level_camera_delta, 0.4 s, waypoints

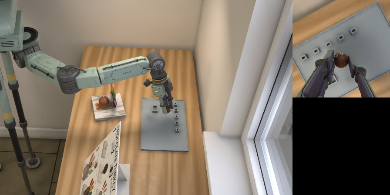R 157 1290 1281, 26 95 -14, -48 0 -87, 29. Base. Camera 1377, 4 69 72, 100 -5 0

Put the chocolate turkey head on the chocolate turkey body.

R464434508500449500496 B500500500
